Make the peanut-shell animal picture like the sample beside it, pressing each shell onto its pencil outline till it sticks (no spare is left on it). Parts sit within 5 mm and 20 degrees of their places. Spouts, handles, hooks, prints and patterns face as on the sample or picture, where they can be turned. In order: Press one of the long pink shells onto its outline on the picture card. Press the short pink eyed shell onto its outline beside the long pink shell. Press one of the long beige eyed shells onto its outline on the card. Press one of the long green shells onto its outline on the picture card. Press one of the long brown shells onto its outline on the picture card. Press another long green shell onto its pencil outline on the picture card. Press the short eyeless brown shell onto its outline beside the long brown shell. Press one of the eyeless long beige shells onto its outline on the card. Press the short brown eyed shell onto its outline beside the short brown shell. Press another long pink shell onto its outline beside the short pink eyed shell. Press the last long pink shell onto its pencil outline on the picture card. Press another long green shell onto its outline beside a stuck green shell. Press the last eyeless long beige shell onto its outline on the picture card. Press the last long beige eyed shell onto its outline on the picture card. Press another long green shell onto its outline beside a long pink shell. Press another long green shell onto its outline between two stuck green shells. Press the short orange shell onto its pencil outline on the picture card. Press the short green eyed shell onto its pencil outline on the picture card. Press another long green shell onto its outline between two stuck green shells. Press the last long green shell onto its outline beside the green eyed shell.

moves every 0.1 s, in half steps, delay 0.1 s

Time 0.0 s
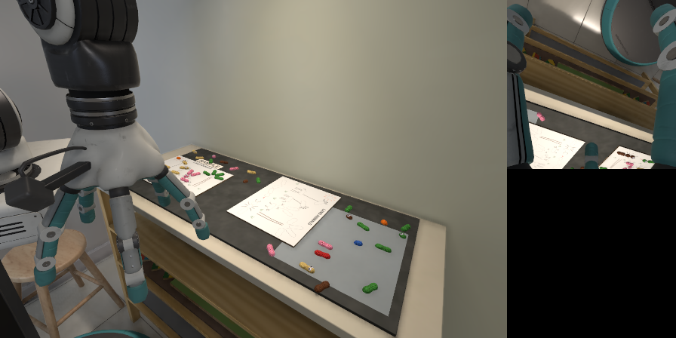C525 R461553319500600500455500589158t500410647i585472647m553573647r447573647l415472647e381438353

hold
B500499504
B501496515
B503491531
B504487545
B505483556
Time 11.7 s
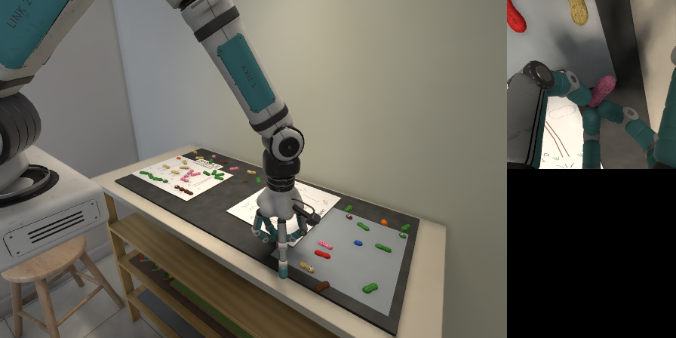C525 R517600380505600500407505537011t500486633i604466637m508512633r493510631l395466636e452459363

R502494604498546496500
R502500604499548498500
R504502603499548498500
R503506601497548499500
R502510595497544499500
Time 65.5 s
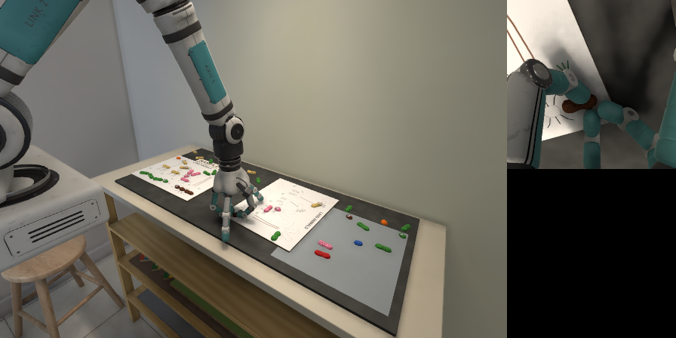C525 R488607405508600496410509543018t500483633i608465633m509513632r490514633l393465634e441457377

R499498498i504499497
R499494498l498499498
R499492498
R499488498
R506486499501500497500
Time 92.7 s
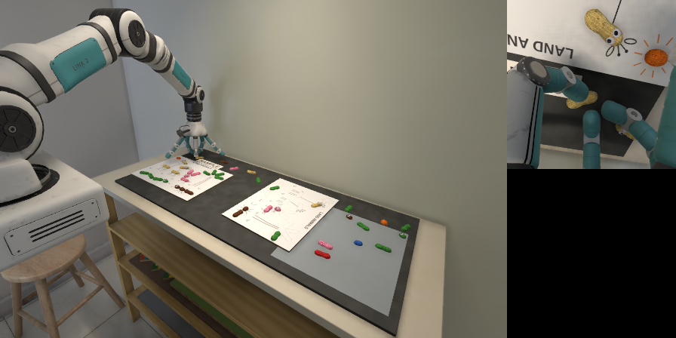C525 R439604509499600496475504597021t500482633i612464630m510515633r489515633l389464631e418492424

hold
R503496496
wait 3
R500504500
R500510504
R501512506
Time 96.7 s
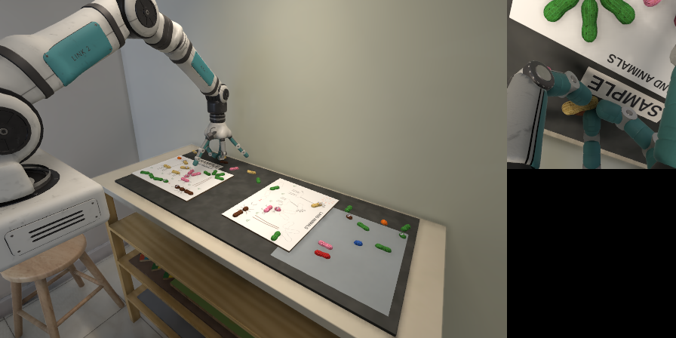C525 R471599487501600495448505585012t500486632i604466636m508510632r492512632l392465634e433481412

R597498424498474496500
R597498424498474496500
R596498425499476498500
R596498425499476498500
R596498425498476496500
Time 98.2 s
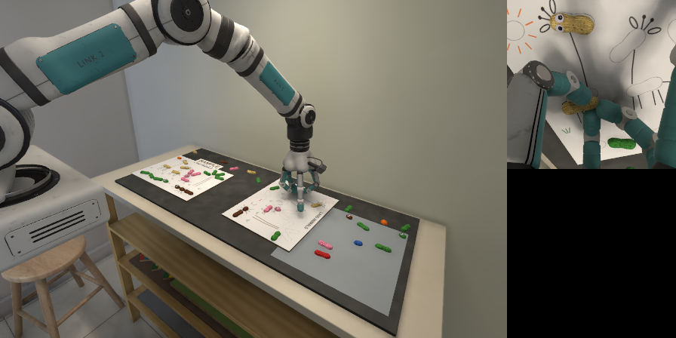C525 R539604435509600496409509540012t500486632i604466636m508510632r492512632l392465634e463485389

R498498501500500500500
hold
R499498498
hold
hold
R497498499
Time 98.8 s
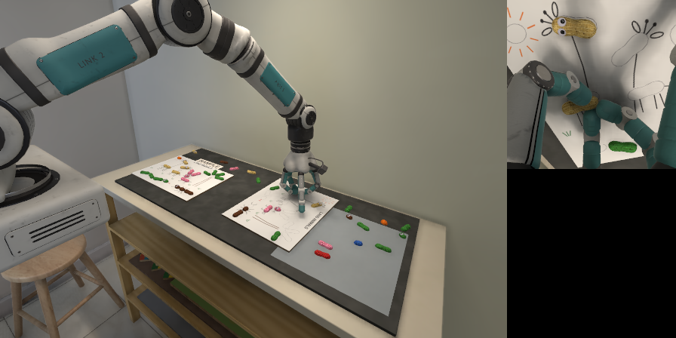C525 R539604435509600496409510540012t500486632i604466636m508510632r492512632l392465634e463485389

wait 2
R497496499
hold
R497498499
R498504501
R496512502500502500500
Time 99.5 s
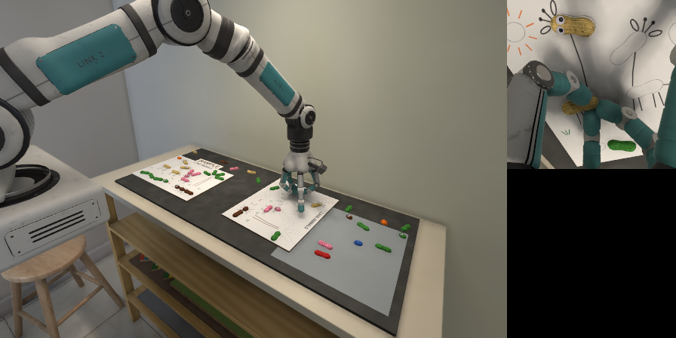C525 R538604435509600496409510540012t500486632i604466636m508510632r492512632l392465634e463485389

R496512502
R496508500
R497506499
hold
R499500498
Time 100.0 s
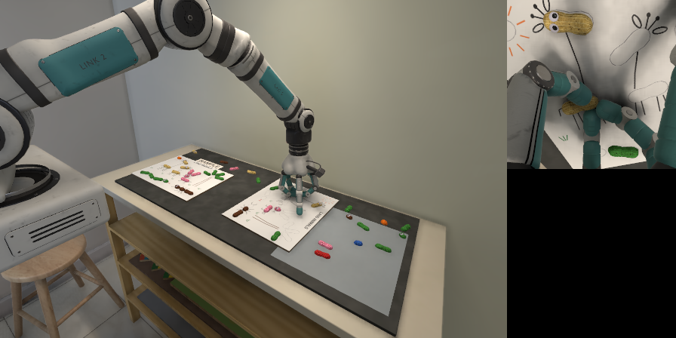C525 R538607436509600496409509541012t500486632i604466636m508510632r492512632l392465634e463487390

hold
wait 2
Rt500501500
Rt500501500r500499500
Rt500499500m500501500r500501500
Rm501501500r499501500
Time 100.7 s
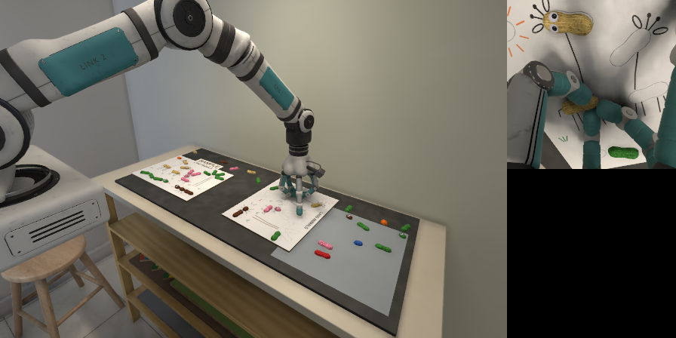C525 R538607435509600496409510541012t500486633i604466636m508510632r492512633l392465634e463487390

Rt500498500m501502500r499502500
Rt500496500i504499497m503503500r498502500l498499498
Ri506498495m502503501l497499497
Ri507498494l496499496
R499496498
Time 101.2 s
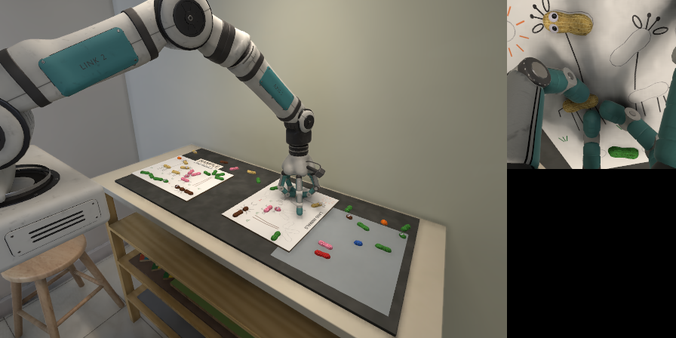C525 R538607435509600496409510541019t500482633i609464632m510514632r490514632l392465633e463487390

R499494498i503499497m501501500
R499492498i502499498
R499490498
R504486500499500498500
R514486501497500495500
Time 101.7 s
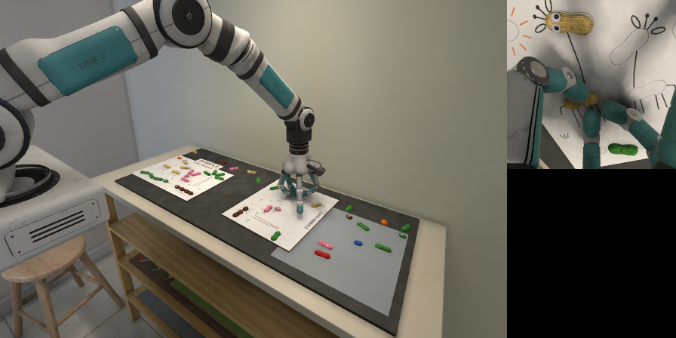C525 R539605435509599496409510541020t500482632i612463629m511515632r490514632l391465633e463486390

R521488505498500492500
R523496504
R517498502499500498500
hold
R502498499
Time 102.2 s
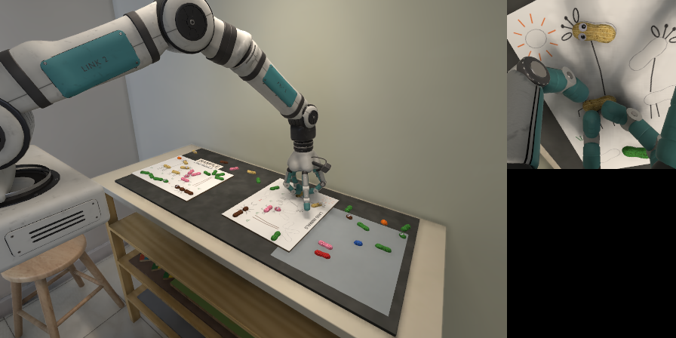C525 R543604436512599494410514541020t500482632i612463629m511515632r490514632l391465633e464488390

R499498498
hold
R499500498
R499504498
R499506498
R499508498
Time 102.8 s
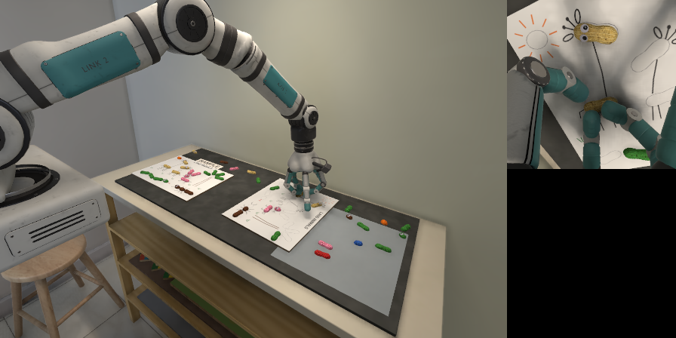C525 R544605436512599494410514541020t500482632i612463629m511515632r490514632l391465633e464489391

R499508498
R499508498
R499508498
Rm500501502
Rr499502502
Rm500502503
hold
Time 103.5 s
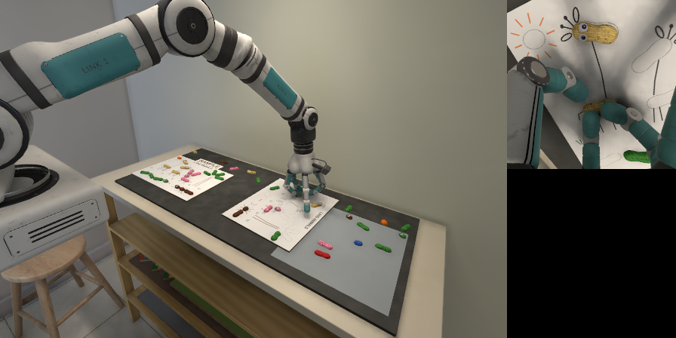C525 R543606436512599494410514541019t500482632i612463629m511513631r490513631l391465633e464490391

R499502498m500503504r499502503
R499492498r499503503
R503482494500498500500m500503504
R512472484500494500500r500501500
R528470469501486502500m500499499r500499499
R551476452503478505500
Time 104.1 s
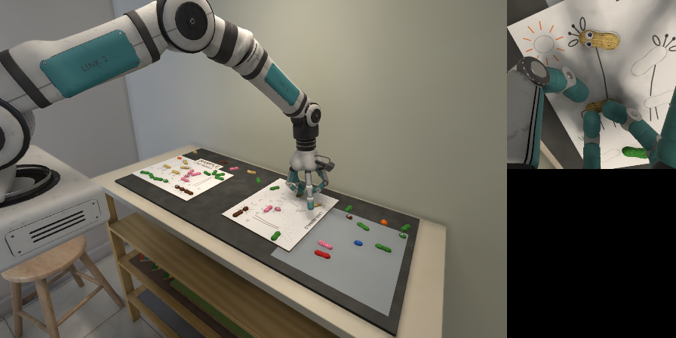C525 R546601433512599495408513536022t500482632i612463629m511516635r489516633l391465633e465488388

R572486440504470507500m500498498
R581494435502466508500
R579502436501466506500
R577508440501468506500
R565516448501472506500
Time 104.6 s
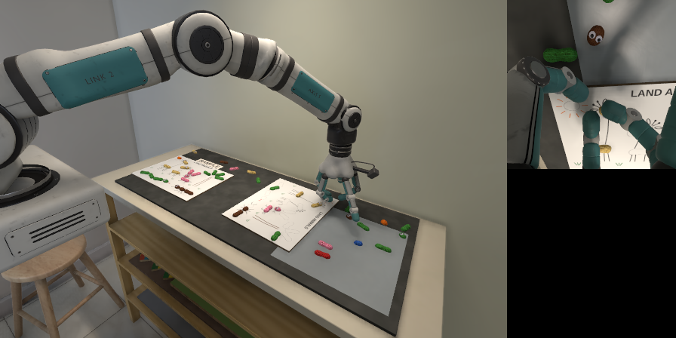C525 R567600417506600500400506507021t500482632i612463629m511515633r489515633l391465633e476502379

R545524462500480504500
R524520478500488500500
R507508492
hold
hold
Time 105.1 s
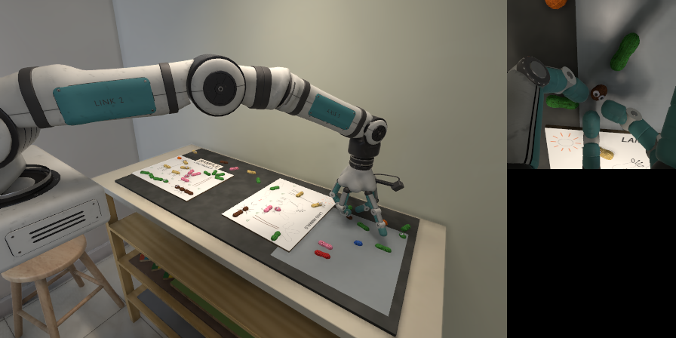C525 R574604412504600501400504497021t500482632i612463629m511514633r489515633l391465633e480513376

R498498501
hold
hold
hold
R493502499
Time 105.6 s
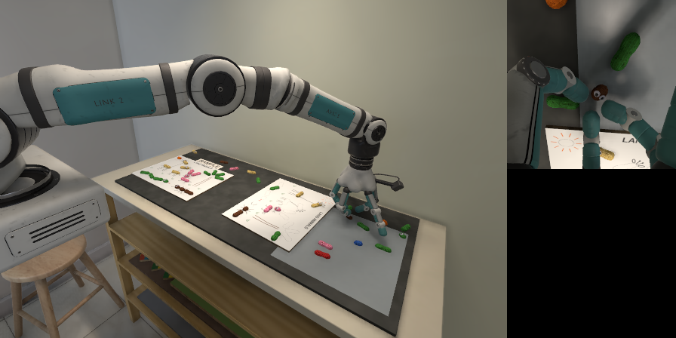C525 R574605412504600500400504497021t500482632i612463629m511514633r489515633l391465633e480513376

R491506500500498500500
R489506501
R491506500500498500500
R493508499
R495510498
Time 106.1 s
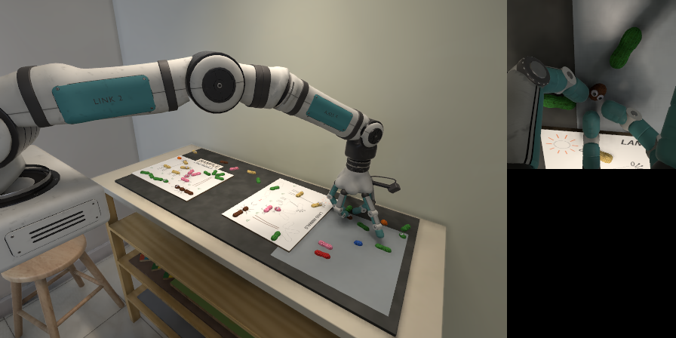C525 R572607412504600500400504496021t500482632i612463629m511514633r489515633l391465633e479512377

R496510500
R497506499
hold
hold
Rt500503500m498497500r503497500l496498496
Rt500505500m497496500r503496500
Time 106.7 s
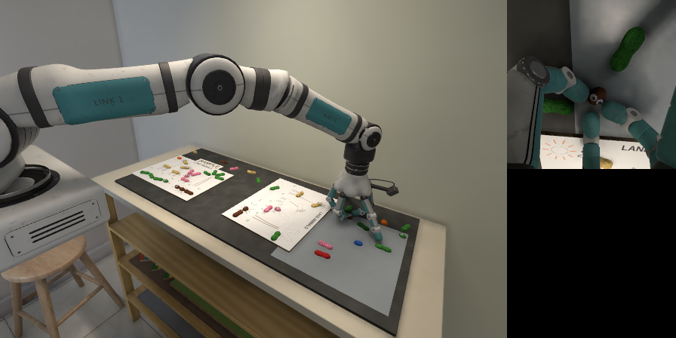C525 R572609412503600500400503496020t500482632i612463629m510514633r489514633l391465633e479513377

Rr503496500
Rt500502499i499501502m499498499r501498499l498499498
Ri497501503m499498498l500500499
Ri495502504r500500499l501500501
Rt500502499i495502505
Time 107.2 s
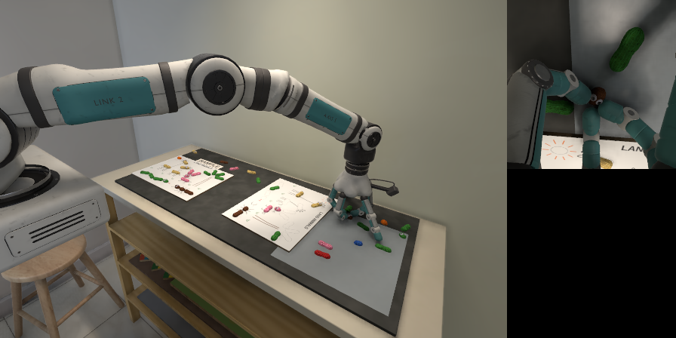C525 R572609412503600500400503496013t500485632i610464632m509512633r492511632l392465634e479513377

Ri495502504r501499500
Ri496501503
Ri499500500l500501500
hold
R496496502
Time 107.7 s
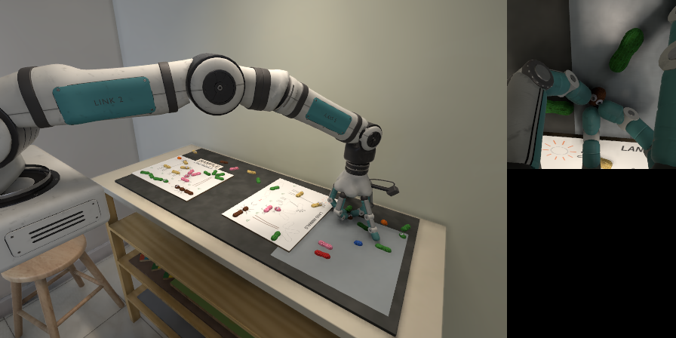C525 R572609412504600500400504496012t500485633i605466636m509512633r493510632l392465634e479513377

R497486499m499497499l502500501
R488472500500502500500l503501502
R475458500500508500500
R453456505502516499500l503501502
R430468509501526497500
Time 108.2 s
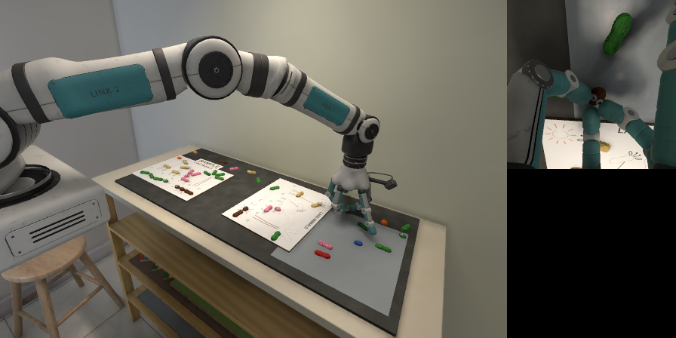C525 R567602413504600500400504502012t500485633i603466637m509512633r493510632l395466636e476501377

R413480509499532498500
R398488510499536498500
R386494512499540498500
R379496512499544498500
R379500512499544498500
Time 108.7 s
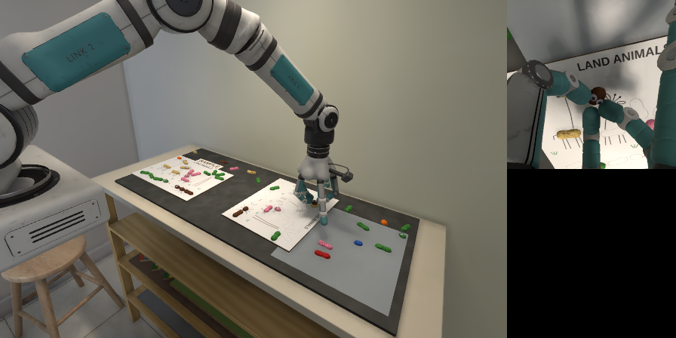C525 R540599416507600498407507536012t500485633i603466637m509512633r493510632l397467637e462476379

R379500512499544498500
R379500512497544499500
R383506511498542501500
R389512510498540501500
R417518507498532501500
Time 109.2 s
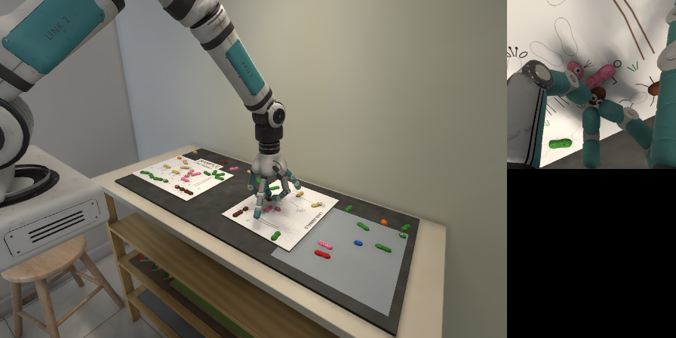C525 R508601420507600494429509569012t500485633i603466637m509512633r493510632l397467637e448464382

R447520504500520500500
R476514502500510500500
hold
hold
hold
